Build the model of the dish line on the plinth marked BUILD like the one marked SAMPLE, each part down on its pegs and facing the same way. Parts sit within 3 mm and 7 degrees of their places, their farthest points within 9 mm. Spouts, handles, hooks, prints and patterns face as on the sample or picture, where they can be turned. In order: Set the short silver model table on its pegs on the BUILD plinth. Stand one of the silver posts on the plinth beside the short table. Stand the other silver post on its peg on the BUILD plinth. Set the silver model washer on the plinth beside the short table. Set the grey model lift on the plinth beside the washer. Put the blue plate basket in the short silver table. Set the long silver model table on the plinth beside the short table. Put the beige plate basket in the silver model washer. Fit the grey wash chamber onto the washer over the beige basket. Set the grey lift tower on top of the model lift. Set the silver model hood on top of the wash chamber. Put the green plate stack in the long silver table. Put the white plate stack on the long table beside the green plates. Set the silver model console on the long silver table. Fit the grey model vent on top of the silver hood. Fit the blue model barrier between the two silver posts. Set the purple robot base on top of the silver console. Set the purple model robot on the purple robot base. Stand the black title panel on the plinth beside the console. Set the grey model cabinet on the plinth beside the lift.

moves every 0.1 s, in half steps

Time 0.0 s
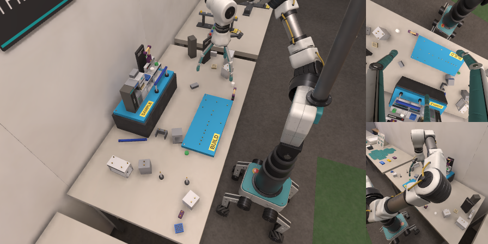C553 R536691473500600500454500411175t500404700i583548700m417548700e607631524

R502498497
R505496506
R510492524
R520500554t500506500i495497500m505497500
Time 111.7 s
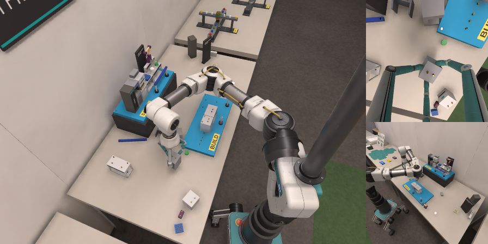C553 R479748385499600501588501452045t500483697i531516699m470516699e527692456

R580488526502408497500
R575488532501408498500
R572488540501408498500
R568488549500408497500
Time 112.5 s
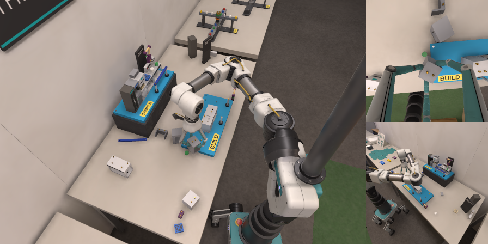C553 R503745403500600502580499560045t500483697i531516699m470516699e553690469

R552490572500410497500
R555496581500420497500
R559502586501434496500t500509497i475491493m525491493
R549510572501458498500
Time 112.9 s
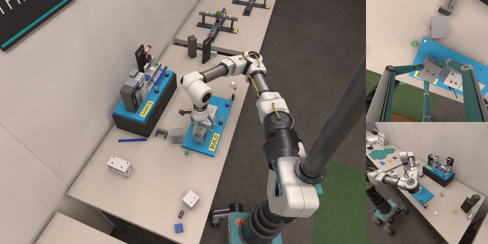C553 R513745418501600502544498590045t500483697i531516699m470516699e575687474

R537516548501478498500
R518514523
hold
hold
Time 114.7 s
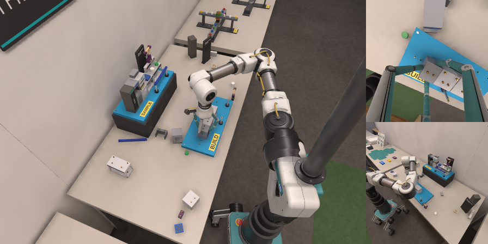C553 R517752424500600502539498592045t500483697i531516699m470516699e588684474

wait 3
R501500498t500506499i479493496m521494496
Rt500502500i492497499m508498499
R501498498t500499500i501500500m499500500
R501496498i501501500m499501500
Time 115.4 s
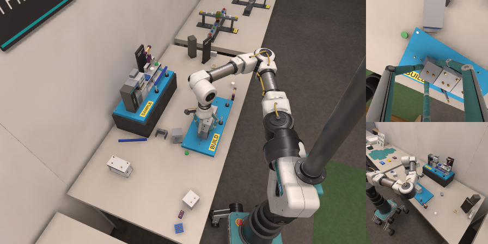C553 R517752424500600502539498592047t500482697i532517699m468517699e588684474

R502480497t500499500i501501500m499501500
R501458491t500498500i501501500m499501500
R495428472t500493500i504503500m496503500
R488408447t500480501i508506500m491506500
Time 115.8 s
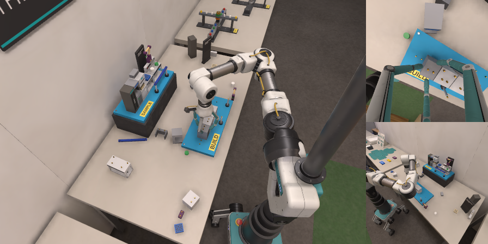C553 R516746423500600502539498592053t500479697i534518699m466518699e586684474

R476416409500488500500t500479502i509506501m491506501e386508497
R469442379500472500500t500496502i496499501m504499501
R464474361501448498500t500504501i489494500m511495500
R465500357501430498500t500505500m511494500
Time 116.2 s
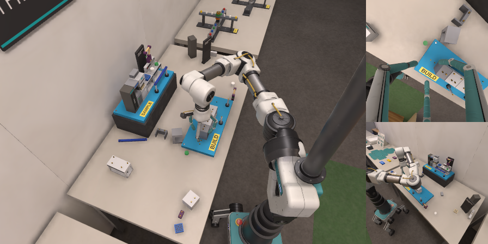C553 R511735404500600502524498597063t500466700i534520700m465520700e561686472

R466516362501416498500t500503499i497498499m503499499
R468526366498412499500t500510498i492495498m508495498
R470530370498410499500t500501500i498499500m502499500e377508431
R471532373498412499500t500505499i490495498m510494498e389496428
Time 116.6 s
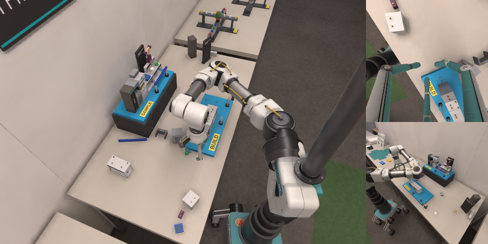C553 R505738383500600503478497598047t500473698i527515698m473516698e532689459

R471530373498410499500t500495501i502501501m498501501e396498423
R469530372498410499500
R469532372498410499500
R468532373497412500500
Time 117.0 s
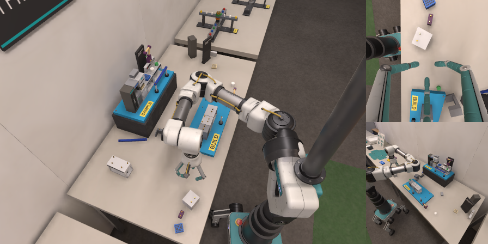C553 R499745358500600502425498566051t500468699i527516699m472516699e511690441

R469532375497412500500
R469532375497412500500
R468534369498412499500
R468538366497418498500
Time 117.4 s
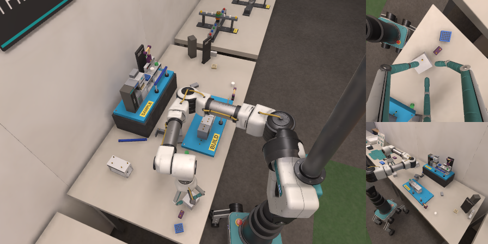C553 R493751335500600501401500517051t500468699i528516699m472516699e497694421

R467544371497434500500
R471546383497456500500
R479542413499476502500
R488536445499490502500
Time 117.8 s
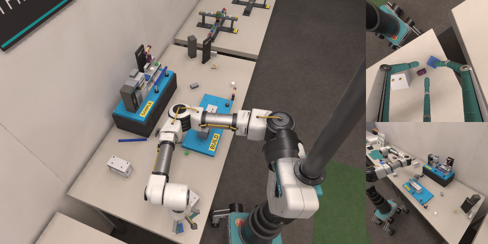C553 R487759314501600501401501484052t500468699i528516699m472516699e491697401

R497522473
hold
hold
R501498498
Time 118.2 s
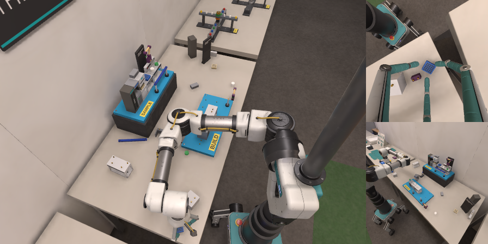C553 R486762311500600500401500483052t500468699i528516699m472516699e490699399

hold
R501500498
R500514500
R499528502500498500500
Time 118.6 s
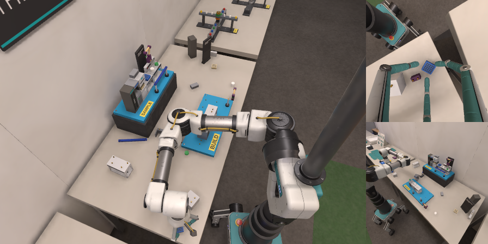C553 R486764311500600500401500483052t500468699i528516699m472516699e490699399

R500534503
R502530501
R501520498
hold
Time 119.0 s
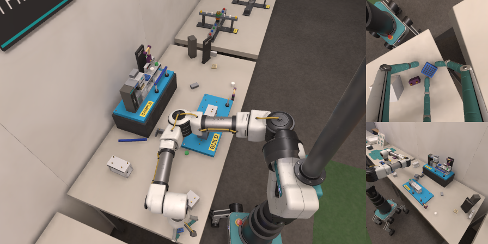C553 R486769311500600500402500482052t500468699i528516699m472516699e491702400

hold
Rt500502500i498499500m502499500
Rt500508500i493496500m507496500
Rt500511500i490494500m510494500
Rt500511500i490494500m510494500
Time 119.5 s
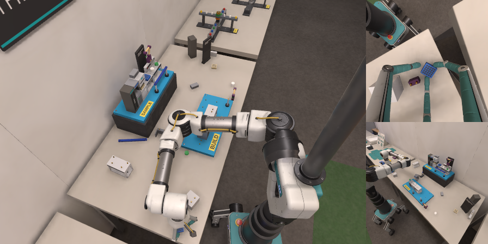C553 R486769311500600500402500482038t500476699i522512699m478513699e491702400

Rt500511500i500501500m499501500
Rt500501499i495499498m505498498
Rt500504497i487494495m514493495
Rt500507496i479488493m522488493
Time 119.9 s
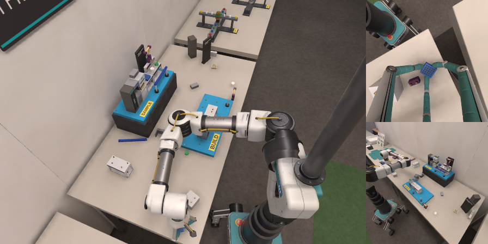C553 R486769311500600500402500482032t500481698i521511699m478511699e491702400

Rt500510496m521491493
Ri480492494m520492494
hold
Rt500508498
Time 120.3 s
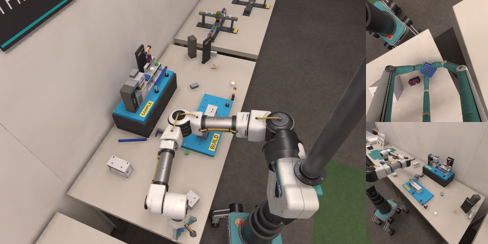C553 R486769311500600500402500482029t500483697i521509699m479510699e491702400

Ri479493493
hold
R503494500
R503478500m521493494
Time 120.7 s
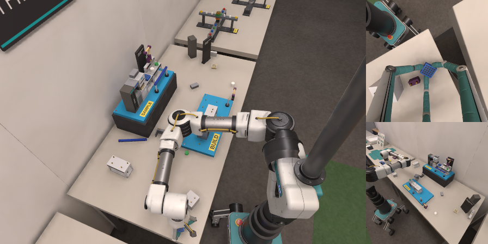C553 R486769311500600500402500482029t500483697i520510699m479510699e491702400

R504454505
R508422520
R516400543500502500500
R526396577500510500500e517434576
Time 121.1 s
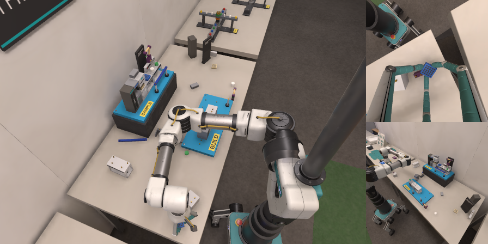C553 R487757315500600500402500483029t500483697i520510699m479510699e491696403

R536408607500520500500e533422608
R544432630503538500500i479493493m522493493e552438631
R548452643503556500500e569464638
R550472647504570498500e584486644
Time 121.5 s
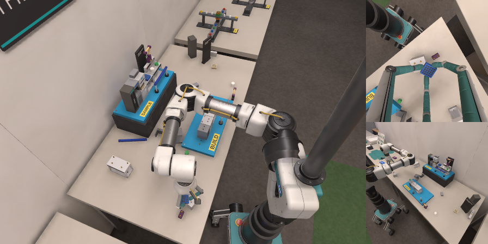C553 R493745333500600500400500498029t500483697i521510699m479510699e499685424

R549484648504580498500
R549490648504584498500
R550492649504584498500
R550492649504584498500t500507498i478494493
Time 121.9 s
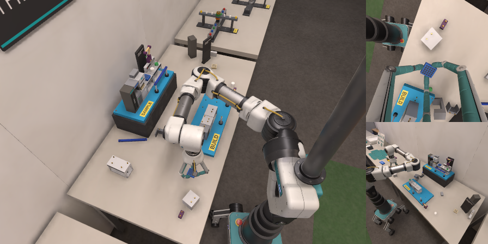C553 R501742361500600501411500546029t500483697i521510699m479511699e518684449

R550492649506584499500
R550490649504584501500
R549490648504584501500
R549490651504584501500
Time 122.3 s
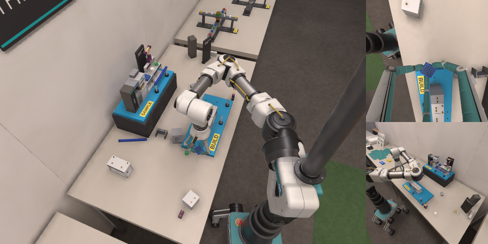C553 R511740392501600502452499588029t500483697i520510699m479510699e549685468

R548492650504584501500i479494494m522494493
R549492648506584502500
R550492649506584502500
R550492649506576502500t500506499i477494493m523493493
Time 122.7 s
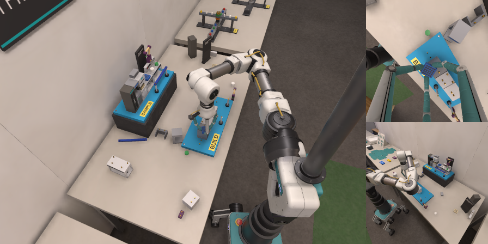C553 R520740419502600503502497600029t500484697i521510699m479511699e583684474

R548496650506566502500e658502485
R546502641504548501500i478495493m522493493
R542508626503532502500m522494493
R533514595502518501500
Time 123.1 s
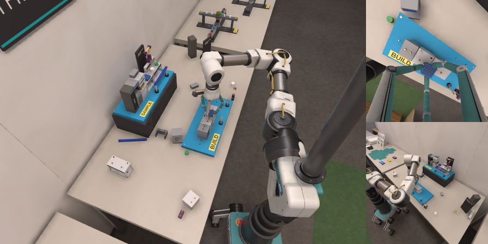C553 R527740443502600504534495594029t500483698i521511699m479511699e609684471

R523518561
R511514530503502500500t500505498
hold
hold
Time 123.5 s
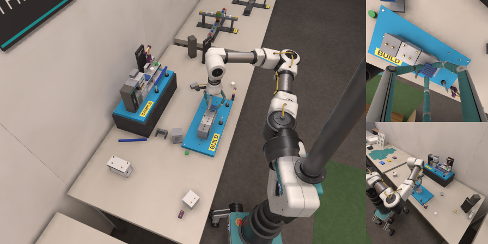C553 R531743454502600505539495592029t500484697i521511699m479511699e615683469

Rt500505499
hold
hold
hold
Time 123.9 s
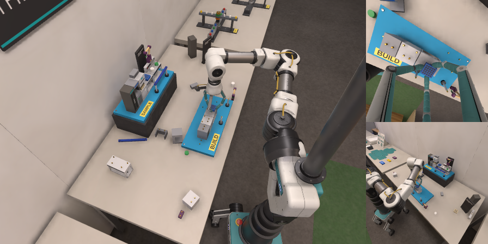C553 R531743454502600505539494592029t500483698i521511699m479511699e615683469

R501498496
hold
hold
R500496497i477495493
hold
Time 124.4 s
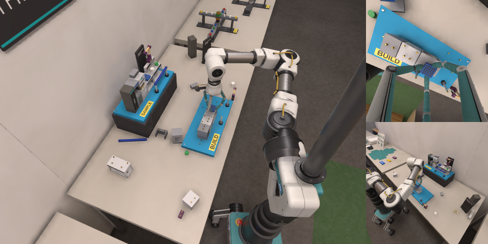C553 R530743454502600505539494592029t500483698i520511699m479511699e615683469

Rt500504499
Rm523495493
R502500497500498500500
R503504495498498499500
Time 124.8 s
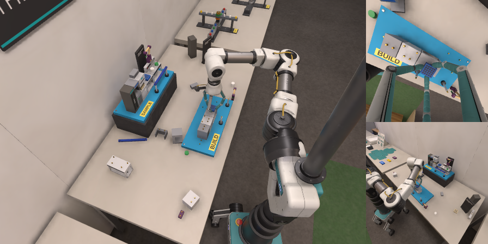C553 R530743454502600505539494592030t500483698i520511699m479511699e614683469

R503508495498498499500
R503510495
R502510497
R502512497m523495492
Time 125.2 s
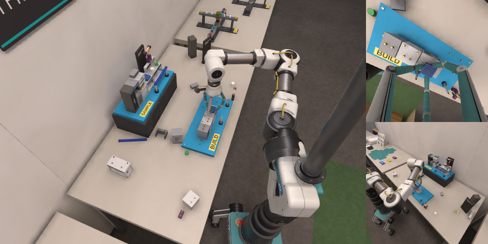C553 R530745453503600504538495592030t500483698i520511699m479511699e615683469

R502512497
R502512497
R501510498
hold
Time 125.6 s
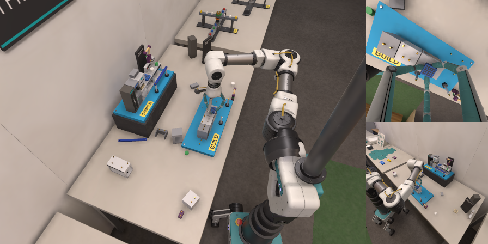C553 R531747453503600505538495592029t500484698i520511699m479512699e615683469

hold
R501500498t500502499i483496495m518496495
R501498498t500501500i494499499m506499499
Rt500499500i501500500m499500500
R501494498t500499500i501501500m499501500
R498480496t500498500i501501500m499501500
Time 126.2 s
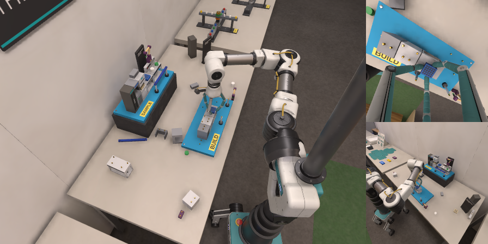C553 R531747454503600504538495592034t500482698i523511699m477512699e615683469

R491460491t500499500i499500500m501500500
R469438475500498500500t500497500i502502500m498502500
R442426458500494500500t500488501i507505500m492505500
R409436437498484499500t500482501i512508500m487508500
